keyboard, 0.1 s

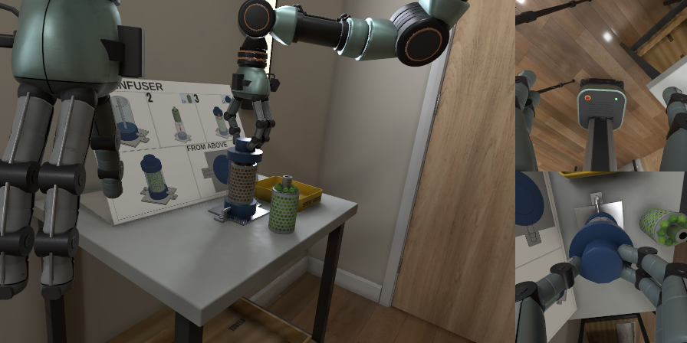R -13 131 716, 1 100 0, 75 0 -66, 34, tips 0 -26 145, 12 25 146, -12 25 146. L -118 110 235, 0 100 0, -12 0 99, 126, tips 0 75 145, 12 -74 147, -12 -74 147. Base. Camera 297, 3 27 96, 100 -9 0

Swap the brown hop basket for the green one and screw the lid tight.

R> q9 x15
